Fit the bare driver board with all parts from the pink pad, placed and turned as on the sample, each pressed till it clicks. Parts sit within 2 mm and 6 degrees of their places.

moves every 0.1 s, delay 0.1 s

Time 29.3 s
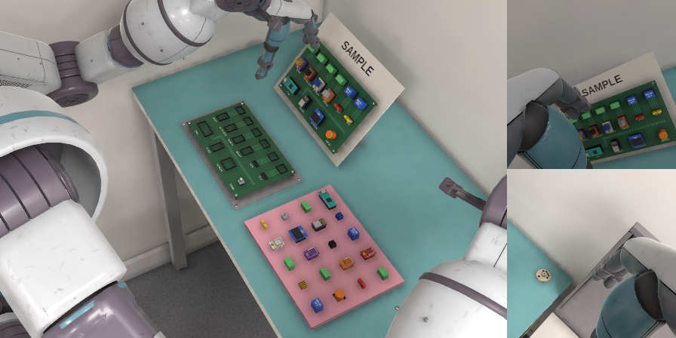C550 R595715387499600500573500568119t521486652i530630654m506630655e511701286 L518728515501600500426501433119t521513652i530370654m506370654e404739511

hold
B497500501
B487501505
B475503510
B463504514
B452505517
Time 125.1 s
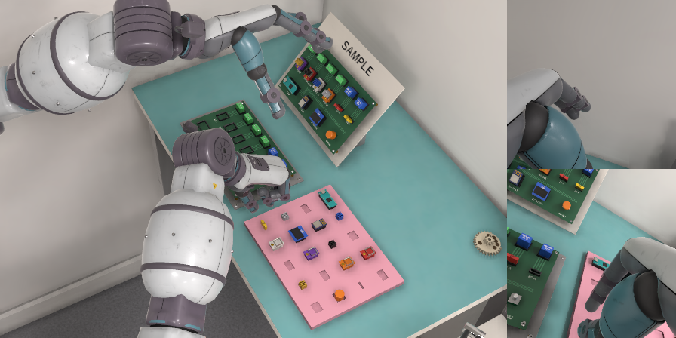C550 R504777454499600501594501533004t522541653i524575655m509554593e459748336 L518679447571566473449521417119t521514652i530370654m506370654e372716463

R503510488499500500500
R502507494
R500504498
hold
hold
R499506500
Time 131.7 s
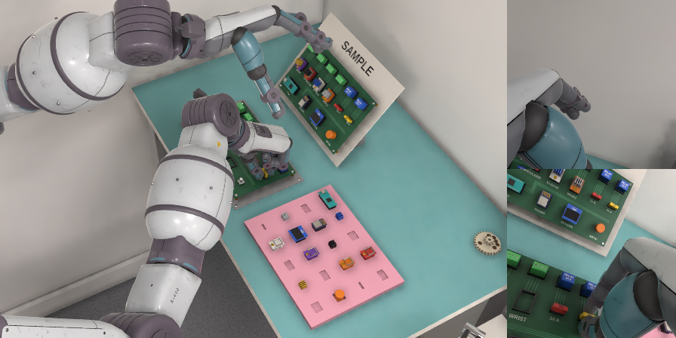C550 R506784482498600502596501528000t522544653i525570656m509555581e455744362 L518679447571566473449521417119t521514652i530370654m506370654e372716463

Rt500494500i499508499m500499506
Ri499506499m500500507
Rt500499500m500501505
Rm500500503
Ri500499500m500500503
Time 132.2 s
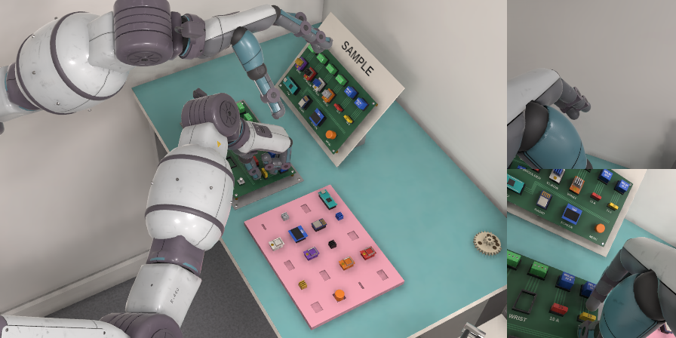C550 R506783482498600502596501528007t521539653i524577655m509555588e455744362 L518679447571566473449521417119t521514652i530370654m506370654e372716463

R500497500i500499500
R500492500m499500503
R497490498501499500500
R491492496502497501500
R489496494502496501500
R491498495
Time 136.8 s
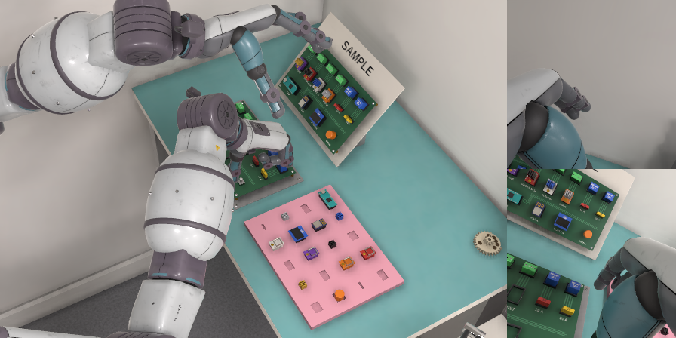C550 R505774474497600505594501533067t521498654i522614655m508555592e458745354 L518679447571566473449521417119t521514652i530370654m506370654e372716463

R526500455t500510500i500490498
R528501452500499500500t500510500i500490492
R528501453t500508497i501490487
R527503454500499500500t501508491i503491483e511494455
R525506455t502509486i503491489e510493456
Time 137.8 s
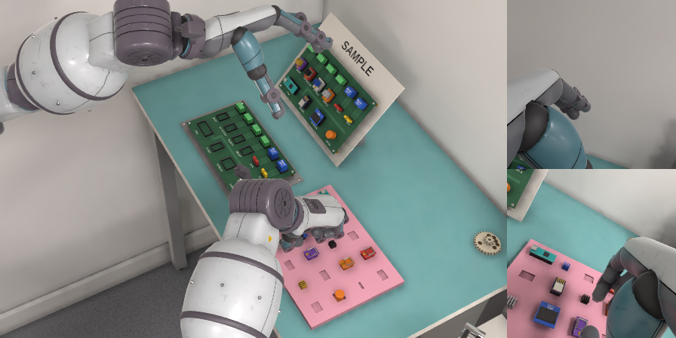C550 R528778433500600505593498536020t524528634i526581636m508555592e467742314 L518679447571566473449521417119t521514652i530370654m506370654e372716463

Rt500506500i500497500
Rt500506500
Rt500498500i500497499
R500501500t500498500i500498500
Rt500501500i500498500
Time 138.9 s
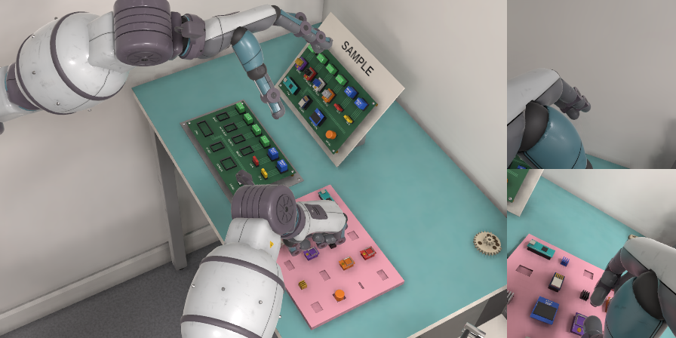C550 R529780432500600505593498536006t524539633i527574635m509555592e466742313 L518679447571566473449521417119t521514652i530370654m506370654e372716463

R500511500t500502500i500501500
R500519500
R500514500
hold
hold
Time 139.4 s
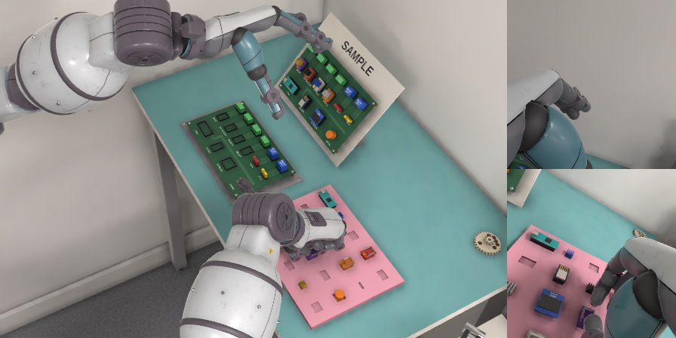C550 R529786432500600505593498536004t524541633i527575635m508555593e465743313 L518679447571566473449521417119t521514652i530370654m506370654e372716463

hold
R499504500
R499506500
R500506500
R500505500
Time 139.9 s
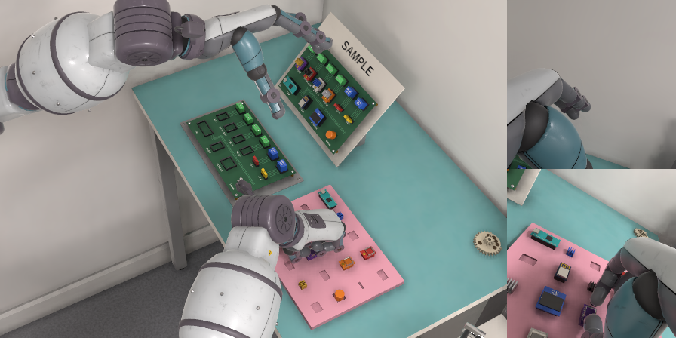C550 R529787432500600505593498536004t524541633i527575635m508555593e464744312 L518679447571566473449521417119t521514652i530370654m506370654e372716463

hold
hold
Rt500501500i500499500
Rt500504500i500495500
hold
Rt500504500
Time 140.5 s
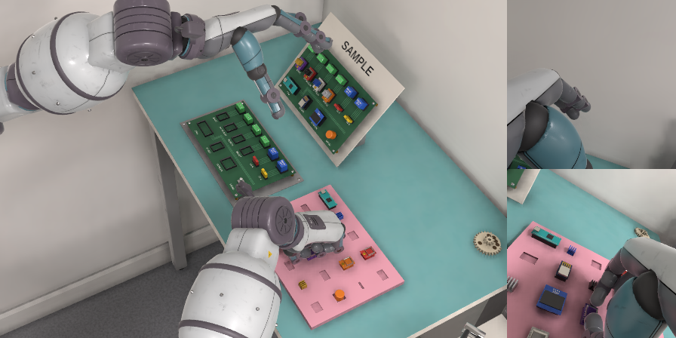C550 R529788432500600505593498536001t524543633i527573635m508555593e464744312 L518679447571566473449521417119t521514652i530370654m506370654e372716463

Rt500499500i500499500
Rt501502498i501497498m500500498
R500502500t501505497i501494497m501499496
Rt501506497i501493497
Rm500500496
Rm500500496
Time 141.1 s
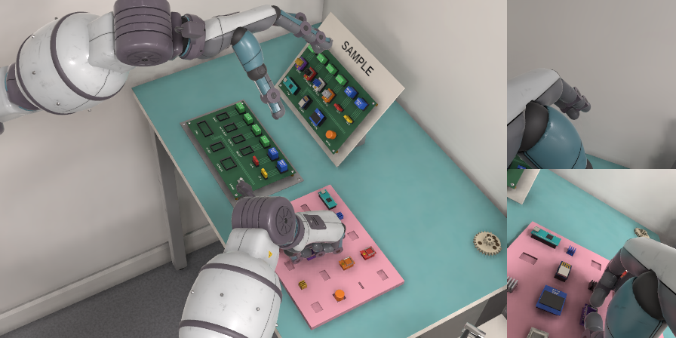C550 R529788432500600505593498536000t524543633i527573635m509554589e464744312 L518679447571566473449521417119t521514652i530370654m506370654e372716463

Rm500500496
Rm500500496
hold
Rm500500496
R500500500
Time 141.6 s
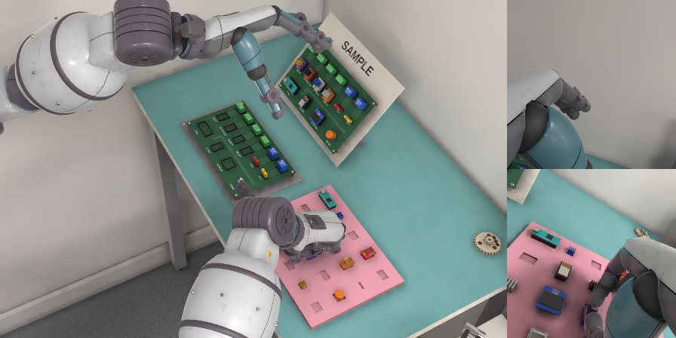C550 R529788432500600505593498536001t524543633i527573635m509554583e464744312 L518679447571566473449521417119t521514652i530370654m506370654e372716463

R500498500m500500497
R500497500m500501498
R500495500
R499493500
R499492500
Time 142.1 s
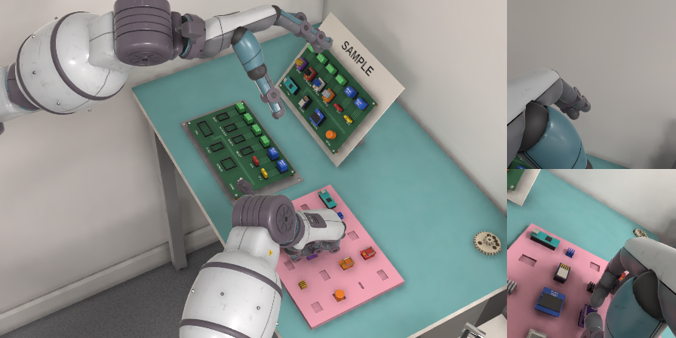C550 R529786432500600505593498536001t524543633i527572635m509555579e464744313 L518679447571566473449521417119t521514652i530370654m506370654e372716463

R498491504
R496490509
R492491518499500500500e503499516
R488493526e502500523
R483495535
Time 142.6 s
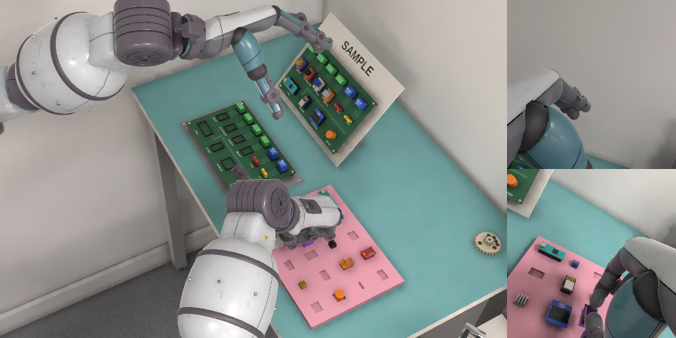C550 R526781438500600505593498536001t524543633i527572635m509555579e465743316 L518679447571566473449521417119t521514652i530370654m506370654e372716463

R479496542
R477496545
R478497545
R478498545
R478499544e492498540
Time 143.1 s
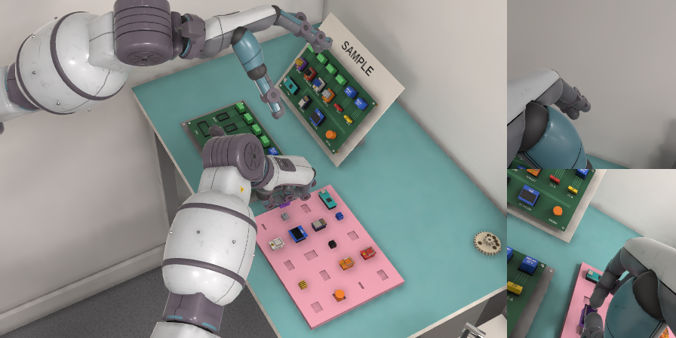C550 R515780461499600504593499536001t524543633i527572635m509555579e462745337 L518679447571566473449521417119t521514652i530370654m506370654e372716463

R478499544
R479499545
R478500545
R478500545
R478499544
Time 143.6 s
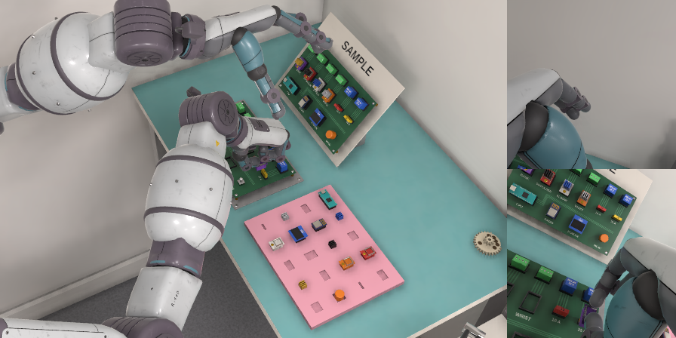C550 R503780486499600504593499536001t524543633i527572635m509555579e456744360 L518679447571566473449521417119t521514652i530370654m506370654e372716463

R478499544e488489539
R478500544
R478500545
R478500544
R479501542
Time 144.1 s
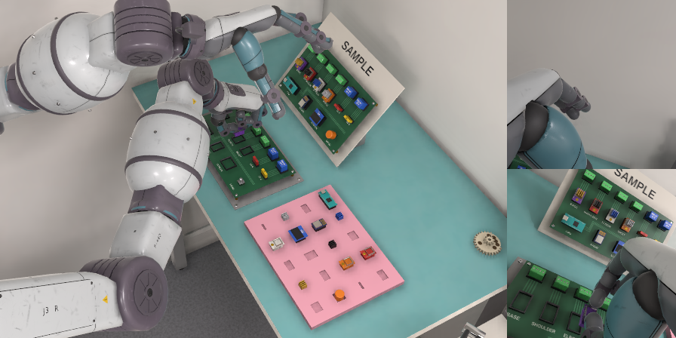C550 R491780510499600504593500536001t524543633i527572635m509555579e448737383 L518679447571566473449521417119t521514652i530370654m506370654e372716463

R482503535
R486503528
R492505518
R495506511
R498505504
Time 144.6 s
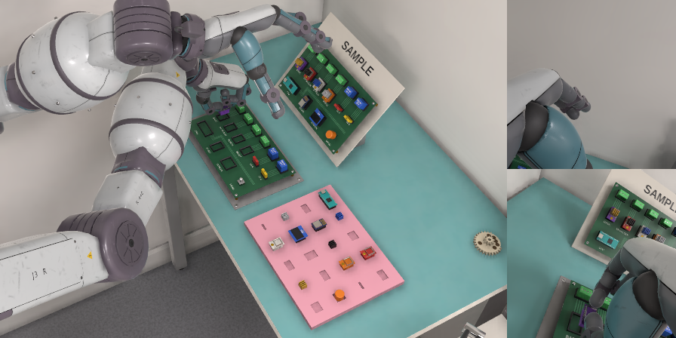C550 R483782526499600503593500536001t524543633i527572635m509555579e440729400 L518679447571566473449521417119t521514652i530370654m506370654e372716463

hold
hold
hold
R500504500502499501500
R500506500503498501500
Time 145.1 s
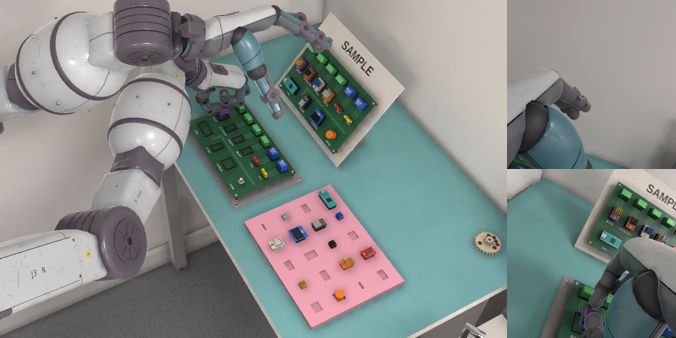C550 R483783527499600504593499536001t524543633i527572635m509555579e439729401 L518679447571566473449521417119t521514652i530370654m506370654e372716463

R500507499
R500505500
R500504500
R500504500
R500505500
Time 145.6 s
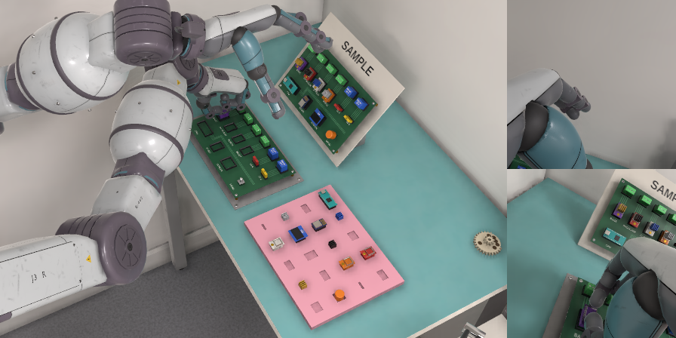C550 R483786527498600507593499537001t524543633i527572635m509555579e439730399 L518679447571566473449521417119t521514652i530370654m506370654e372716463

R500504500
R500504500
hold
R500502500
hold
R500503500
R500505500
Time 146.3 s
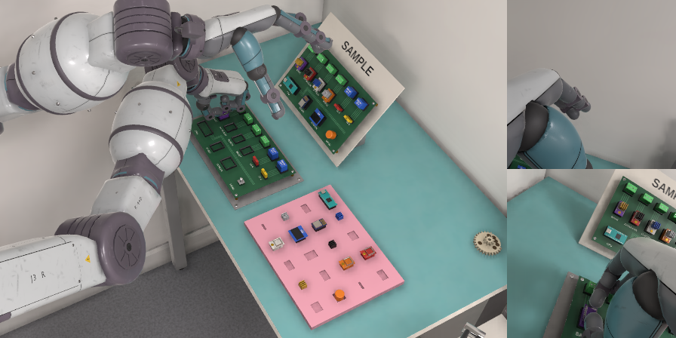C550 R483787527498600507593499537001t524542633i527572635m509555579e439731399 L518679447571566473449521417119t521514652i530370654m506370654e372716463

R500508500
R500512500e502501498
R500515500e502501498
R501515500e499502499
R501514500e498503499
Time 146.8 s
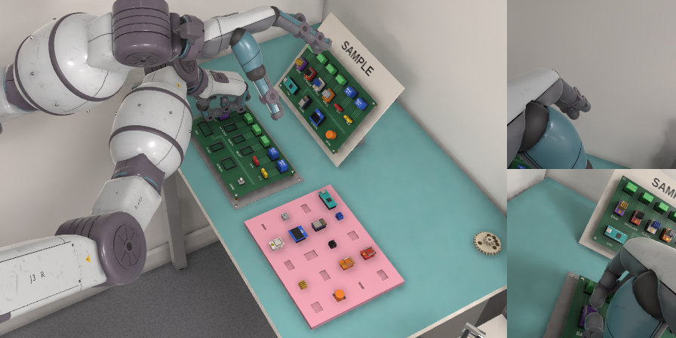C550 R483787527499600508593498537002t524542632i527573634m509555579e439730399 L517679446571566473449521417119t521514652i530370654m506370654e372716463

Re499503498
R500513500
R500506500
R500500500
R500499500500499500500
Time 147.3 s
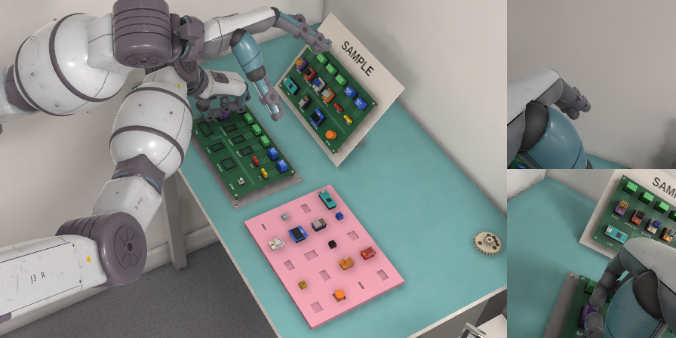C550 R483787527498600507593499537002t524542632i527573634m509555579e439731399 L518680447570566473449521417119t521514652i530370654m506370654e372716463

hold
hold
R500500500
Rt501505498i501495498
Rt500502499i500498499
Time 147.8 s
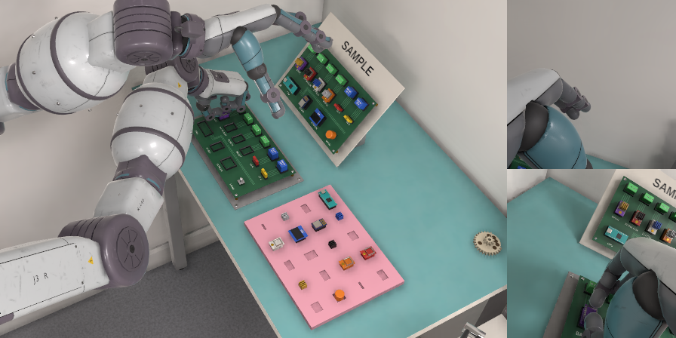C550 R483787527498600507592499538001t524542633i527572635m509555579e440731399 L518679447571566473449521417119t521514652i530370654m506370654e373716463

Rt500499500i500501500
hold
Rt500499500i500502500
Rt500499500
Ri500502500m500499505
R500499500m500498509
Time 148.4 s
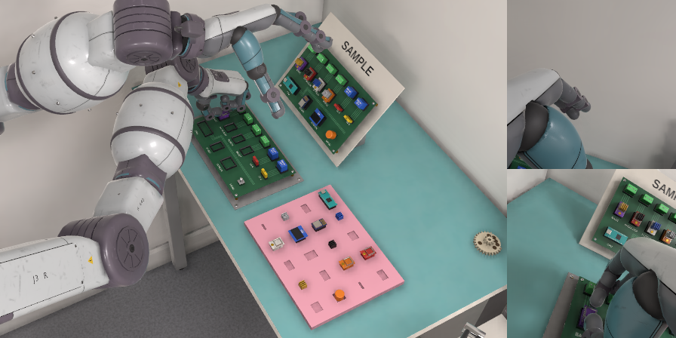C550 R483786527498600507592499538003t524541633i527574635m509555579e440731399 L518679447571566473449521417119t521514652i530370654m506370654e373716463

R500495500m500499509
R500492500m500500507
R500492498m500501505
R503492495
R507493491
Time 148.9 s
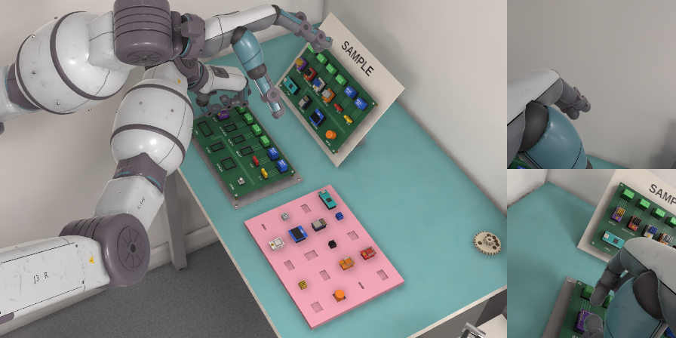C550 R483783527498600508592499538004t524541633i527575635m509554591e440731398 L518679447571566473449521417119t521514652i530370654m506370654e373716463

R512494485
R517496477499501500500
R525498468
R530499463e520510467
R532500460e522509464
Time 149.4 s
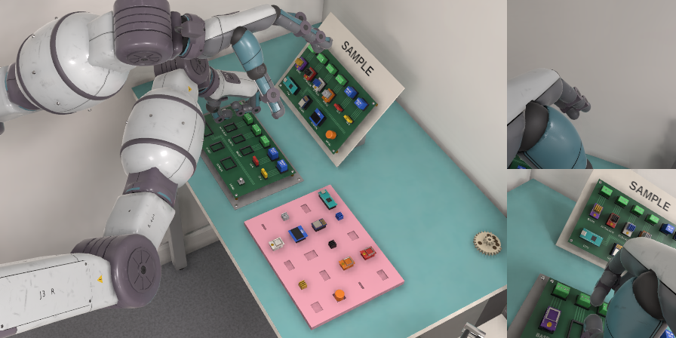C550 R491780516499600507593498537004t524540633i527575635m509554593e446735389 L518679447571566473449521417119t521514652i530370654m506370654e372716463

R532498460e520508465
R531501459e518507465
R531501459e517506466
R532500460499501500500e517504467
R532502459
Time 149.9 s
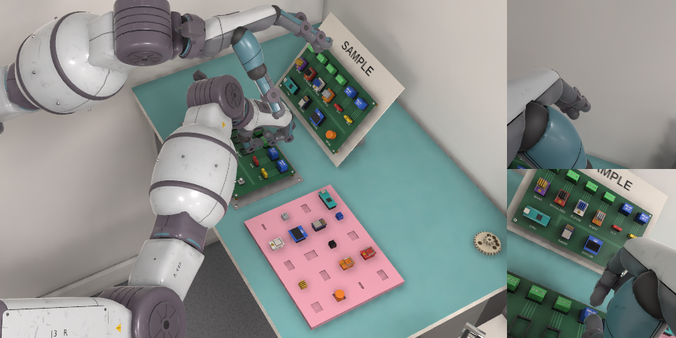C550 R509779494499600507593498537004t524540633i527575635m509554593e457739369 L518679447571566473449521417119t521514652i530370654m506370654e372716463

R533501460
R533500460
R532501460499500500500
R531502459e515497467
R531500460e515495467
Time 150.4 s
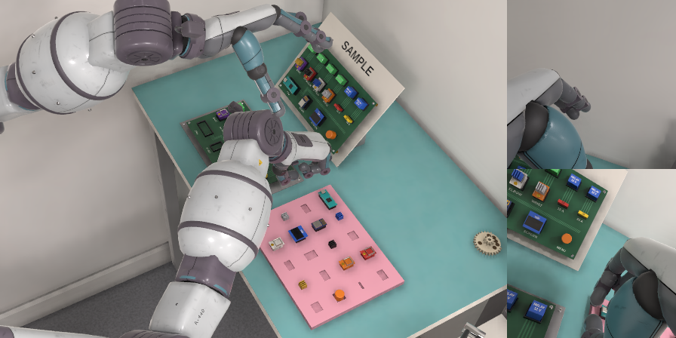C550 R526779472500600506593498537004t524540633i527575635m509554593e464740351 L518679447571566473449521417119t521514652i530370654m506370654e372716463

R532500459e513495468
R532501459499501500500e511495469
R532502459e511494470
R531503461e510493471
R530504462
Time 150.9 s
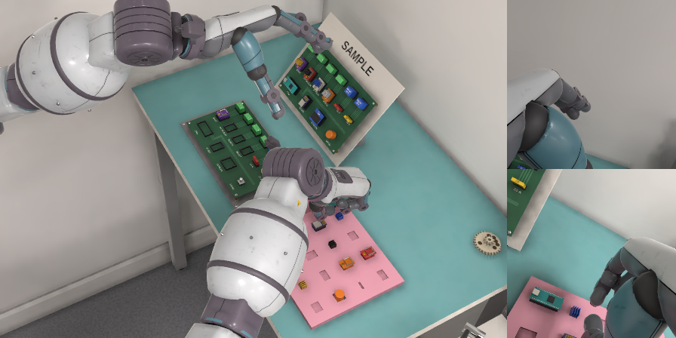C550 R544779449500600505593498536004t524540633i527575635m509554593e471738333 L518679447571566473449521417119t521514652i530370654m506370654e372716463

R525506467
R520508474
R513512483
R509512490
R503509496
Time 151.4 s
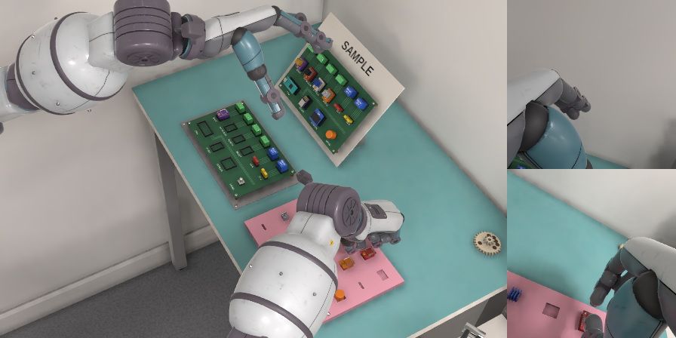C550 R556783433500600505593498536004t524540633i527575635m509554593e474735322 L518679447571566473449521417119t521514652i530370654m506370654e372716463

R501503499
hold
hold
R500504500
R501508501
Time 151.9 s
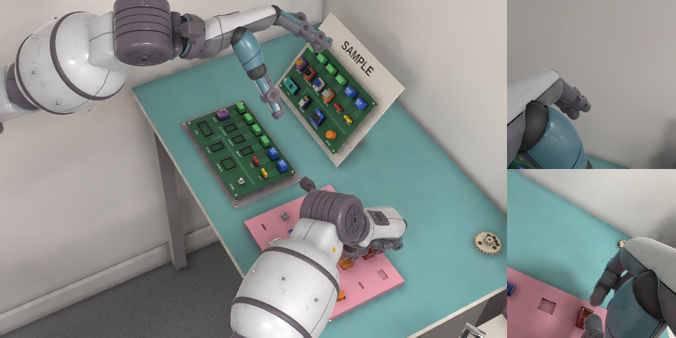C550 R557785432500600505593498536004t524540633i527575635m509554593e474735321 L518679447571566473449521417119t521514652i530370654m506370654e372716463

R501508501
R501505501
hold
hold
Rt500502501i500498500
